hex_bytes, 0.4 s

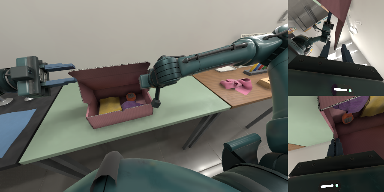R 19 268 374, -20 70 69, -97 -3 -25, 2. L -233 151 275, 96 0 28, -22 -63 74, 35. Base. Head -16 42. Camera 1236, 0 67 74, 100 0 0

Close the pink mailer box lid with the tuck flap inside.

800800800800800800F897FC7FC7F9800800800FF1800800800800800
